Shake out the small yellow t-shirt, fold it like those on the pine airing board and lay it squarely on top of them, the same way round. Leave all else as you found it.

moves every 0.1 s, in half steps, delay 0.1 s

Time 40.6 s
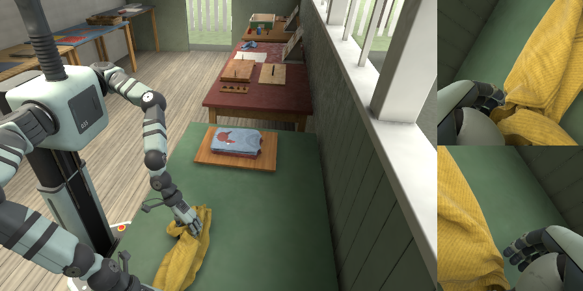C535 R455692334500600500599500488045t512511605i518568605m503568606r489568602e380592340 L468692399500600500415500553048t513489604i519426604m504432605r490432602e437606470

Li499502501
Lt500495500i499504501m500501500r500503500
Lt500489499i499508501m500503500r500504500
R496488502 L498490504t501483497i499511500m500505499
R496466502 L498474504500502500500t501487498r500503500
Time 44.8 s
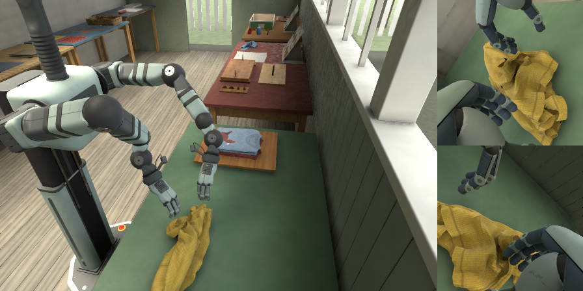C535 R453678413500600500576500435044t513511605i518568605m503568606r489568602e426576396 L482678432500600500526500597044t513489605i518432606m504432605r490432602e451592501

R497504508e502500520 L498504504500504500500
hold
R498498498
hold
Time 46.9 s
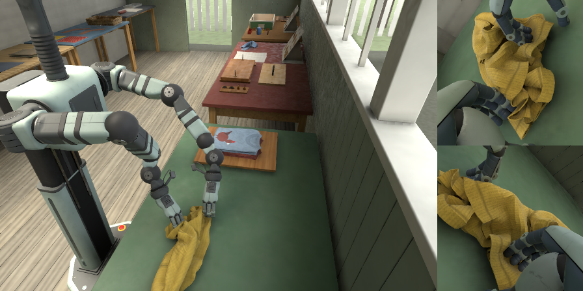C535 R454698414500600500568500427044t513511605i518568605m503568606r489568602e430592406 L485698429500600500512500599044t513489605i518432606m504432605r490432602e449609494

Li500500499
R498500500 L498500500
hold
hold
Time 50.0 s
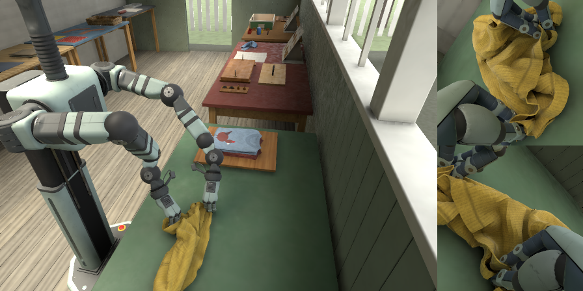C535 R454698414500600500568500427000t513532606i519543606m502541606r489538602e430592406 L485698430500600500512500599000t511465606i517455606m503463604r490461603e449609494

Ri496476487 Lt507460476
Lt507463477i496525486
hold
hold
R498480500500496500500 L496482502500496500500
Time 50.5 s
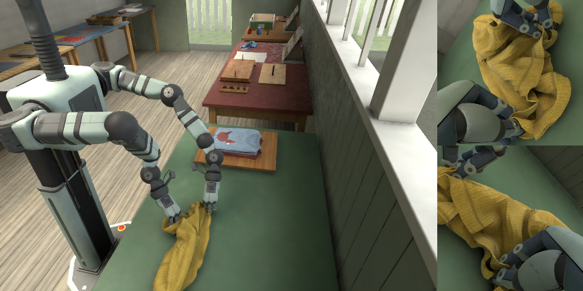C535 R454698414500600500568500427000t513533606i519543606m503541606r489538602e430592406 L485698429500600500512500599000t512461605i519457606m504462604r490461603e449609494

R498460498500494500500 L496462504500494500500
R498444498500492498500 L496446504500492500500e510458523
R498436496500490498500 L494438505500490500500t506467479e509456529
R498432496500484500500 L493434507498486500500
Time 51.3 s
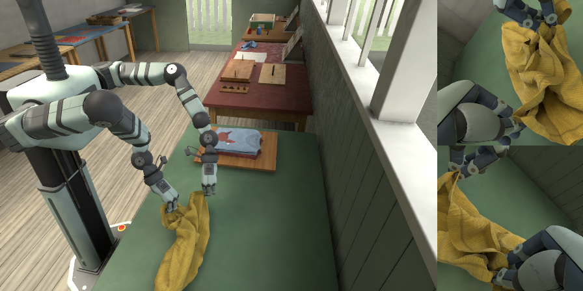C535 R454676412501600499581499441000t513533606i519543606m503541607r489538602e425572397 L484677432500600499495501600000t512457603i518459605m504461605r490461603e452591506

R500432482500466496500 L490432521496470500500
R500436480498466496500t505541476 L490436521496472500500
R502440480498468496500 L490440523496472498500
R504448478500470496500 L490446525496472498500
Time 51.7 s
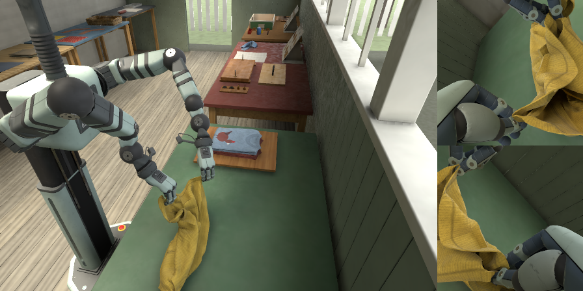C535 R455662408504600499593496464000t513533606i519543606m503541607r489538602e414559383 L483663436501600496473505596000t512457603i518459605m504461605r490461603e451580517

R504456476500470496500 L489452525496474498500
R504462476498472496500 L488460523498478500500e491482529
R504468479498474498500 L490468523498480500500e491484527
R504476481500480498500 L492474521498482500500e492486519
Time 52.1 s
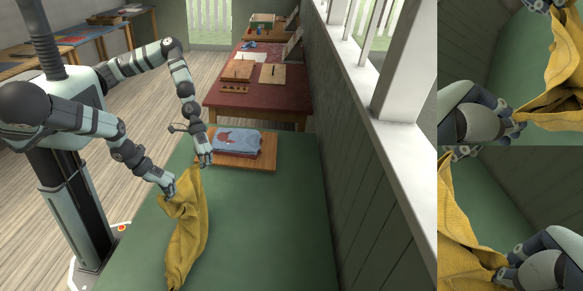C535 R456652402507600499599493484000t513533606i519544606m503541607r489538602e400556367 L481652441503600494455507589000t512457603i518459605m504461605r490461603e448573525

R502484484500484498500 L494480519498486500500
R499490492500490498500 L495488511
L496496504500498498500
hold
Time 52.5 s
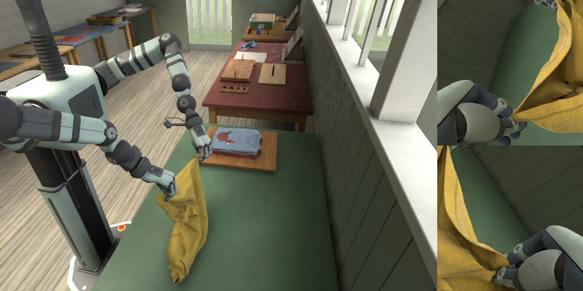C535 R457648399509600500600491497000t513533606i519544606m503541607r489538602e392558359 L479648444504600492446509584000t512457603i518459605m504461605r490461603e446570528

L498500502500500500500
hold
hold
hold
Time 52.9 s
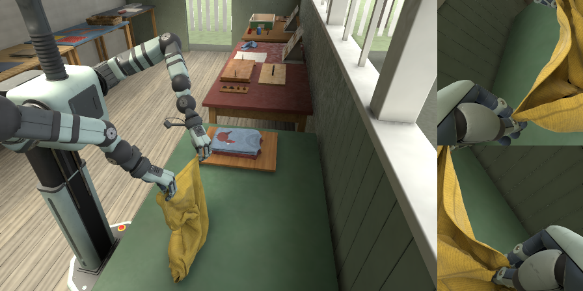C535 R457648399509600500600491497000t513534606i519544606m503541607r489538602e392558359 L480648444505600493446509584000t512457603i518459605m504461605r490461603e446570528

L498498500
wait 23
R500482504498498500500 L497482506500498500500
R503466506500496498500 L497466510498496498500
R503454508500494496500 L497454514
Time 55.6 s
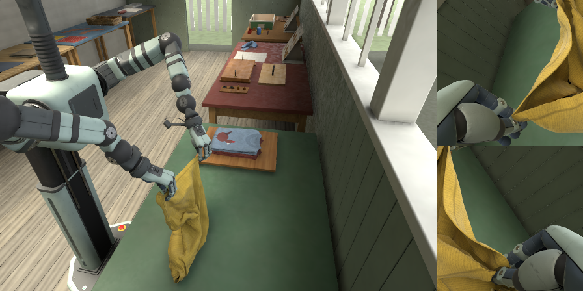C535 R457647399509600500600491497000t513534606i519544606m503541607r489538602e392557359 L480647444504600493445509583000t512457603i518459605m504461605r490461603e446569529

R501448508500494496500 L498448516498496498500
R503440508500492496500e474484497 L498438518498494498500
R505434508500492496500e471486495 L498434518498494498500
R505428508500492496500 L500428520496494496500
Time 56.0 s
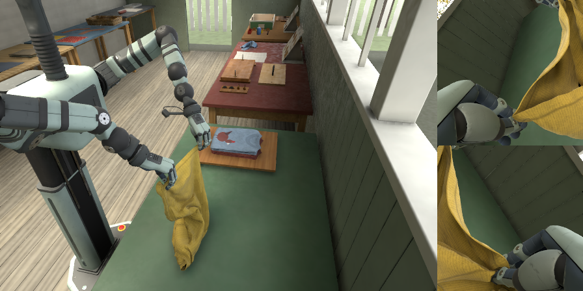C535 R459636401512599500599488502000t513534606i519544606m503541607r489538602e386553359 L480636447506599491443511581000t512457603i518459605m504461605r490461603e442563533

R505424510500490496500 L500422520496494496500
R505418510500490496500 L500416520496494496500
R505412508502490496500 L500414520498494498500
R507410507501490494500 L500410520496492498500e472474517
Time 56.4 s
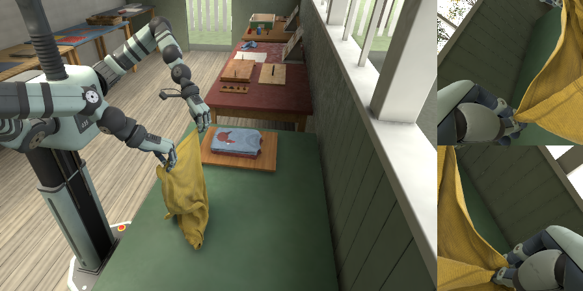C535 R460620402514599501599486509000t513534606i519544606m503541607r489538602e379548359 L480619451509599488439515578000t512457603i518460605m504461605r490461603e436556539

R507410507499492494500 L500408518496492496500e472478517
R505410508499492494500 L500410518496496496500
R505410508501492494500e490498499 L502410518496496496500
R503412506501494494500e503508492 L502412516498496496500
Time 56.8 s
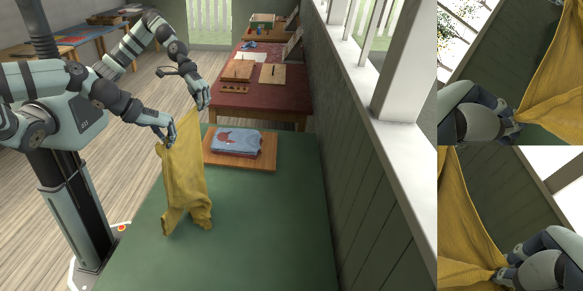C535 R462600403518598503597481515000t513534606i519544606m503541607r489538602e372544360 L481600455512598485436519575000t512457603i518460605m504461605r490461603e429550543

R502416504502496496500e506502497 L501418512498496496500
R502422504500496496500e509498505 L499422510498498496500
R502426504499496494500e507494509 L499426512496498496500
R502432504500496496500 L499432512496498496500
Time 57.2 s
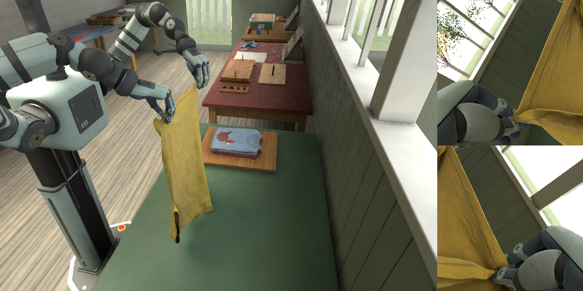C535 R464582404522598504596478519000t513534606i519544606m503541607r489538602e372545360 L481582458514598484435522573000t512457603i518460605m504461605r490461603e423545543

R500438504500496496500 L499440512498496496500
R500446504502496496500 L499448508
R500456502e507494509 L499458506498498498500
R500474500500498498500 L498476504
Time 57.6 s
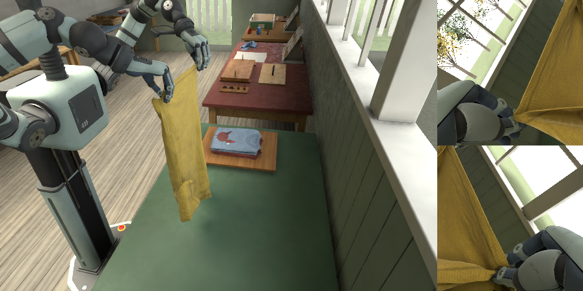C535 R465569405524597506594475521000t513534606i519544606m503541607r489538602e371542363 L481569460517597482434525571000t512457603i518460605m504461605r490461603e419541542

hold
L498498500
L498498500
hold
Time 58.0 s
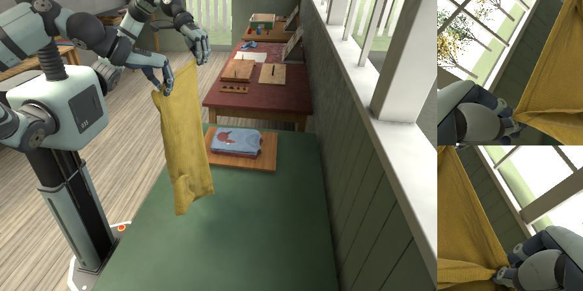C535 R465566405525597506594474522000t513534606i519544606m503541607r489538602e372542363 L482566460517597481434526570000t512457603i518460605m504461605r490461603e418540542

hold
hold
R496500500
hold
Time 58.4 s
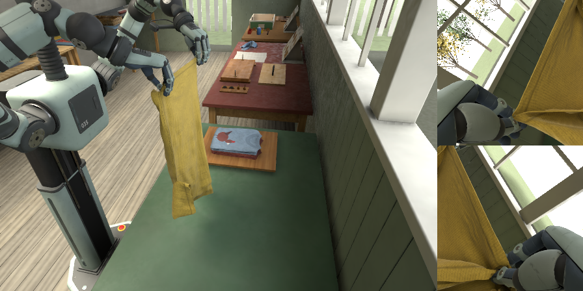C535 R465566405525597506594474522000t513534606i519544606m503541607r489538602e372542363 L482565460517597481434526570000t512457603i518460605m504461605r490461603e418540542

hold
hold
hold
hold
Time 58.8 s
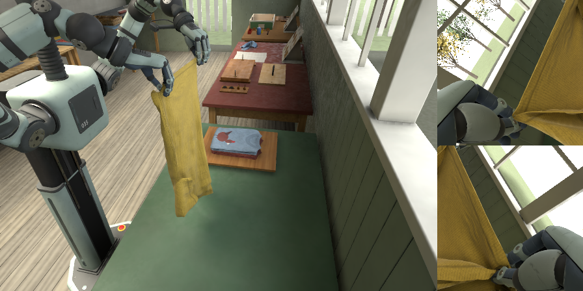C535 R465566405525597506594474522000t513534606i519544606m503541607r489538602e372542363 L482566460517597481434526570000t512457603i518460605m504461605r490461603e418540542

hold
hold
hold
hold
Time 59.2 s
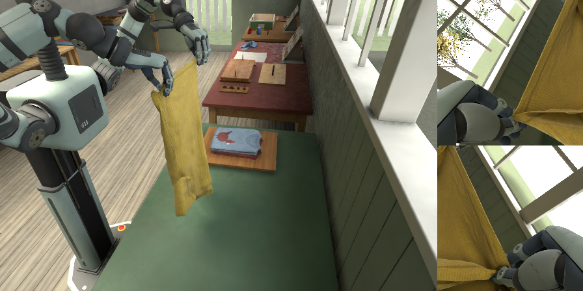C535 R465566405525597506594474522000t513534606i519544606m503541607r489538602e372542363 L482566460517597481434526570000t512457603i518460605m504461605r490461603e418540542

hold
hold
hold
hold
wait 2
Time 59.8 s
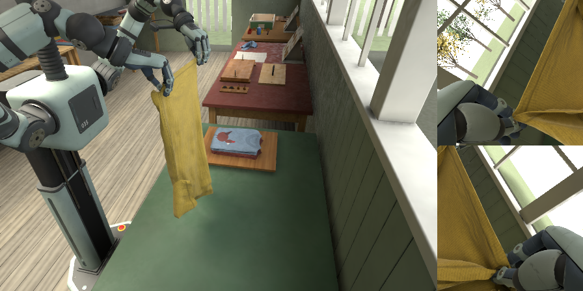C535 R465566405525597506594474522000t513534606i519544606m503541607r489538602e372542363 L482566460517597481434526570000t512457603i518460605m504461605r490461603e418540542

hold
hold
hold
hold
hold
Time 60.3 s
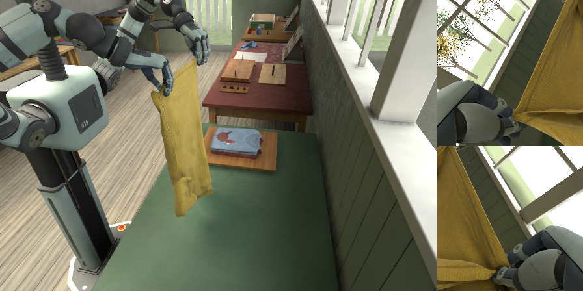C535 R465566405525597506594474522000t513534606i519544606m503541607r489538602e372542363 L482566460517597481434526570000t512457603i518460605m504461605r490461603e418540542

hold
hold
hold
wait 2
R507500505500496500500 L491500509500496500500
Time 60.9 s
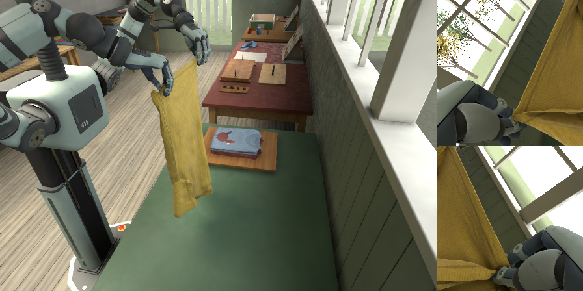C535 R465566405525597506594474522000t513534606i519544606m503541607r489538602e372542363 L482566460517597481434526570000t512457603i518460605m504461605r490461603e418540542

R519504510500490500500 L484502516500492500500
R528506515500486500500 L478504520500490500500
R534506519500484498500 L474504523500488500500
R536508522500482498500 L470506523502486502500
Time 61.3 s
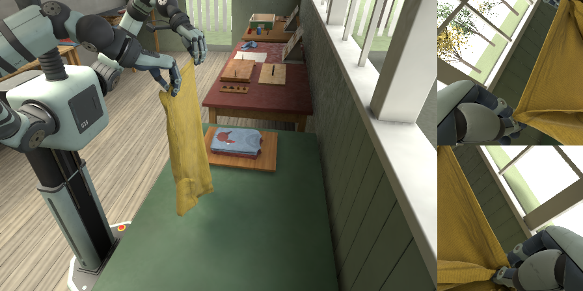C535 R470567407524597508592474529000t513534606i519544606m503541607r489538602e375542364 L478567463518597482430525566000t512457603i518460605m504461605r490461603e416540544

R539508526500480500500 L466506524502484502500
R541508532500478500500 L464508520502482502500
R544510536500476500500 L462508518502480502500e491498507
R544510540500476500500 L459508516500478502500e498500504
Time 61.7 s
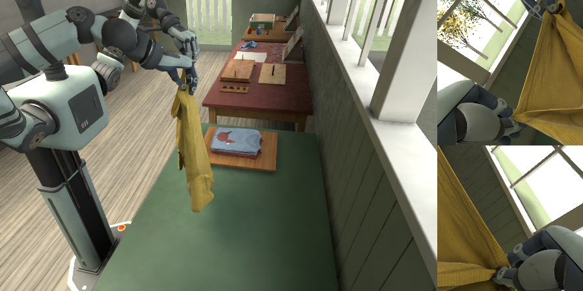C535 R479569413523597512586474543000t513534606i519544606m503541607r489538602e384543367 L472568468519597486421524557000t512457603i518460605m504461605r490461603e412539547

R545510546500476498500 L457510514500478502500e492494499
R543510550500476498500 L457510510502478504500e483486492
R538510552500476500500 L457510508502476504500e480482486
R534508553500478500500 L459510508502476502500
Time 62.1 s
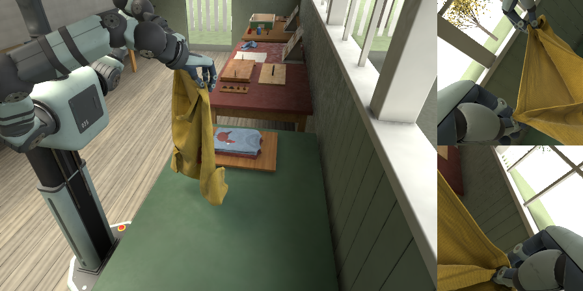C535 R489572424520597515577474558000t513534606i519544606m503541607r489538602e395545374 L463571471519598490412521543000t512457603i518460605m504461605r490461603e409538548

R529508551500478498500 L462510506502476502500
R525508550500480498500 L468510503500478502500
R523508548500482500500 L472510497500478504500e477478470
R521508546500484500500 L475510494500478504500e480478466
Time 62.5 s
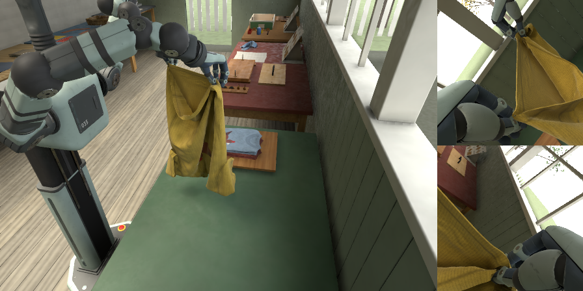C535 R496574435518597518567474570000t513534606i519544606m503541607r489538602e405547384 L456573472519598494406520527000t512457603i518460605m504461605r490461603e405534544

R516506543500486498500 L477508492502482502500
R512504535500488498500 L479506492502484502500
R507502529500490500500 L483504494500488502500
R504502516 L489502495500494500500
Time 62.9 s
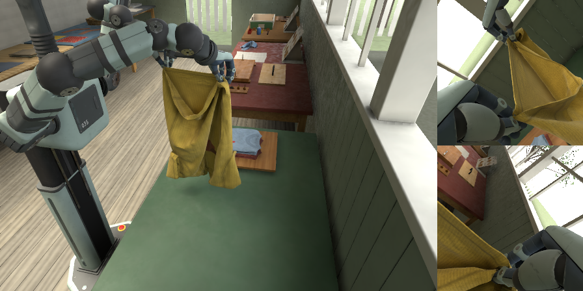C535 R500575444516597520559474576000t513534606i519544606m503541607r489538602e411550393 L452575471517598498402517514000t512457603i518460605m504461605r490461603e401529537

R499500506500498500500 L494500499500498500500
hold
hold
hold
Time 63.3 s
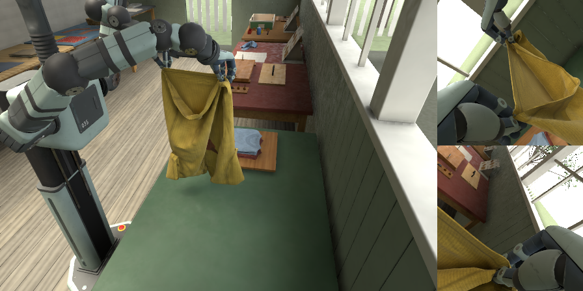C535 R501576445515597520558474577000t513534606i519544606m503541607r489538602e413551395 L451575470517598498402517512000t512457603i518460605m504461605r490461603e400529535

hold
R498498498
L496500498
hold
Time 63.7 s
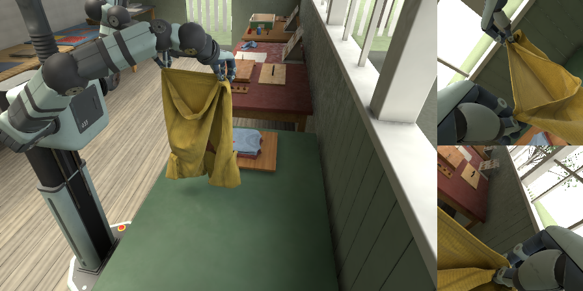C535 R501575445516597520558474577000t513534606i519544606m503541607r489538602e412551395 L451575470517599498402517512000t512457603i518460605m504461605r490461603e400529535

hold
hold
hold
hold
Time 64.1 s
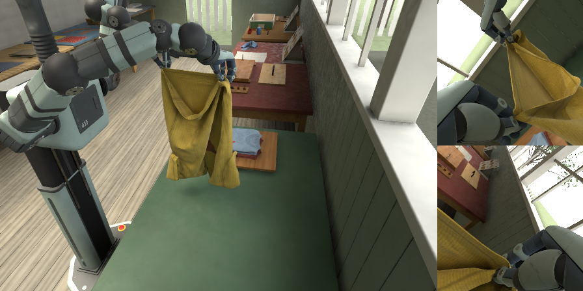C535 R501576445515597520558474577000t513534606i519544606m503541607r489538602e413551395 L451576470517599498402517512000t512457603i518460605m504461605r490461603e400529535

hold
hold
R499512508 L499510508500502500500
R500526518 L502520518500504500500
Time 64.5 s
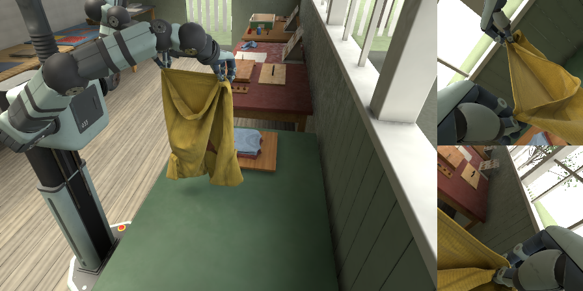C535 R501576445516597520558474577000t513534606i519544606m503541607r489538602e413551395 L451576470517599498402517512000t512457603i518460605m504461605r490461603e400529535

R502536524 L502528522500506500500
R502538524 L502530522498506500500
R500540518 L500534518498506500500
R499540510 L499536514500508500500
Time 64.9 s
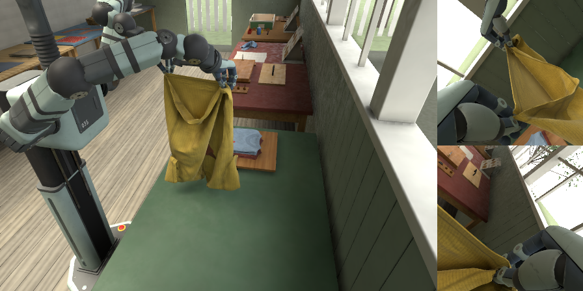C535 R502584450515597520558475577000t513534606i519544606m503541607r489538602e414553395 L452582475517599497403517516000t512457603i518460605m504461605r490461603e402532541

R496542500 L497538506502508500500
R495542490500504500500 L496540498500508500500
R494542481498504502500 L495542486500508500500
R491542471498504502500e503520472 L492542477500510502500
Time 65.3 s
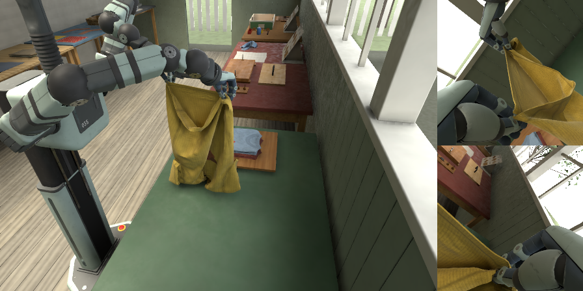C535 R501593450515597520560475576000t513534606i519544606m503541607r489538602e415556391 L452591476517599496404517522000t512457603i518460605m504461605r490461603e406535545

R490544461498504502500 L491544467500510502500
R489544453498504500500 L488546457500510502500
R487546447498506500500 L485548449500510502500e537498448
R486546443498506502500 L484548445500510502500e538500440
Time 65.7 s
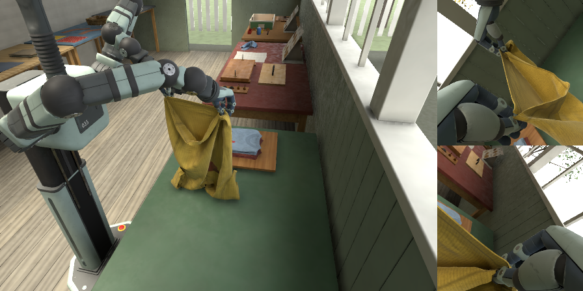C535 R500603441515597518562477575000t513534606i519544606m503541607r489538602e414559384 L451601468515599495406515529000t512457603i518460605m504461605r490461603e411535539

R486548445498504502500 L484550443500512502500e535502434
R487550449498504502500 L486552445500512502500e533506432
R487550451496506502500 L487552449500512502500e533512434
R487550453496508502500 L487552451500512502500e534518436
